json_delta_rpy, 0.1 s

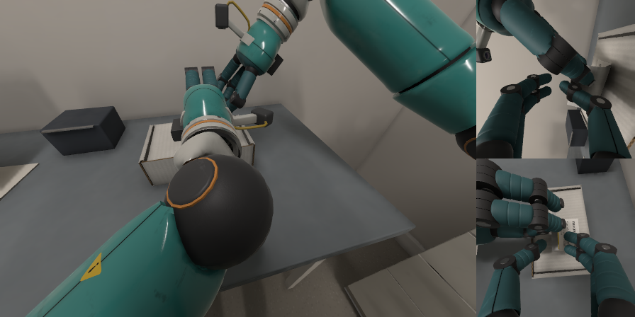R 488 -58 889, 2 60 -80, 100 -3 0, 27, tips 0 -23 145, 12 21 147, -12 21 146. L 484 -29 918, 100 -3 -3, -3 0 -100, 11, tips 0 15 145, 12 -14 147, -12 -14 146. Base. Head -14 42. Camera 189 -20 1024, 72 -18 -67, -24 -97 0

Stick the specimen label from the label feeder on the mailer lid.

{"right": {"position": {"x": 0.2, "y": -0.2, "z": -0.4}}}
